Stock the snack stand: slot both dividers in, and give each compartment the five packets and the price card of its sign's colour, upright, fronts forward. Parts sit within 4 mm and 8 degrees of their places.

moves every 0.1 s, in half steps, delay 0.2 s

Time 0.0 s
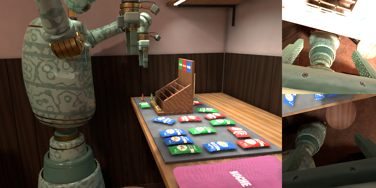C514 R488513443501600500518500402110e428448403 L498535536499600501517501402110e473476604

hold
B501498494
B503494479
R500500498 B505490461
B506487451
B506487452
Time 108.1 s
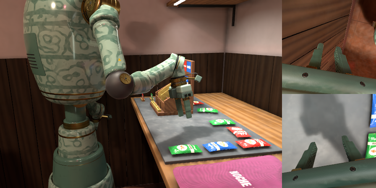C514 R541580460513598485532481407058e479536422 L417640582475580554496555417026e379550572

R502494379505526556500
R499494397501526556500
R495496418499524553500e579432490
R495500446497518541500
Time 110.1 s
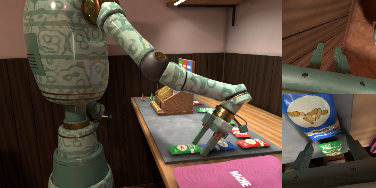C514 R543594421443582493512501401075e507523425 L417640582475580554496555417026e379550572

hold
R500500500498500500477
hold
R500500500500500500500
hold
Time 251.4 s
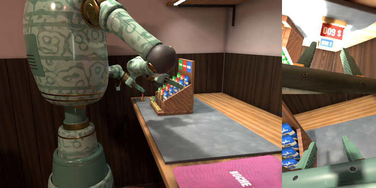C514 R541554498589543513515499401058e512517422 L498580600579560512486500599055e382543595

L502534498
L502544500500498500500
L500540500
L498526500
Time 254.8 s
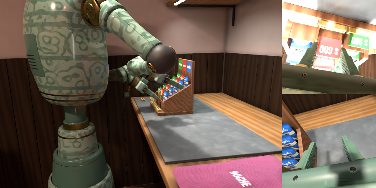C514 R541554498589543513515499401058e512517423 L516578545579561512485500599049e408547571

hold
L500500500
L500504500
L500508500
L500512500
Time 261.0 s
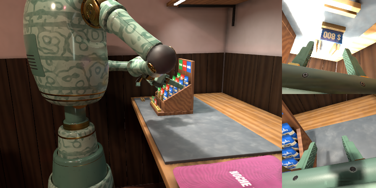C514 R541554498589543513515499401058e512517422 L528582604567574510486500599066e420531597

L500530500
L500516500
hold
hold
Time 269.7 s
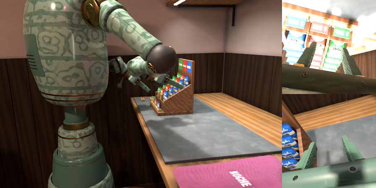C514 R541554498589543513515499401058e512517422 L505569552574566510485501599055e409539593

L500500500500500500516
hold
hold
hold
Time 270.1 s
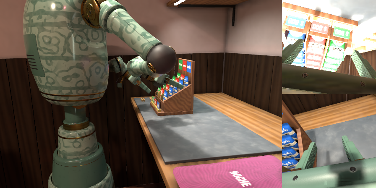C514 R541554498589543513515499401058e512517422 L504569552574567510486501599110e409539594

hold
hold
hold
hold
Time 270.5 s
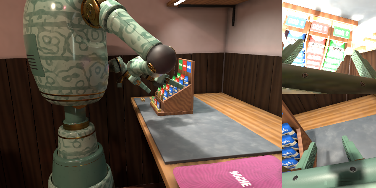C514 R541554498589543513515499401058e512517422 L504569552574566510485501599110e409539594

hold
hold
hold
hold
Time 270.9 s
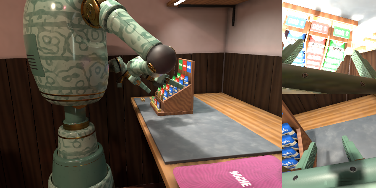C514 R541554498589543513515499401058e512517422 L504569552574566510485501599110e409539594

done
